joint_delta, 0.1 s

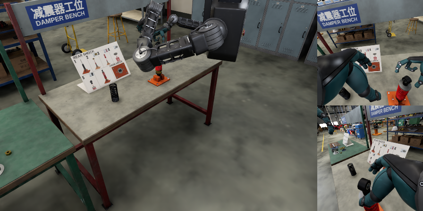R joints 11 52 -10 109 89 -58 14, 505 -227 1140, -16 66 -73, 96 27 4, 78, tips 15 0 124, 24 93 125, 7 93 126, -10 40 65. L joints 67 22 -58 114 46 -87 77, 499 -63 1277, -2 -40 -92, -100 10 -2, 76, tips 15 -1 124, 24 -92 125, 7 -93 125, -10 -40 66. Torso joints 521. Base. Camera -116 1250 1748, 31 -74 -60, -93 -37 -3

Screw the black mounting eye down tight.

R596505432481443441452499t500499500i501500500m500499499r500500501 L500500500500501500500501t500500500m500499500r500500500 B500500500
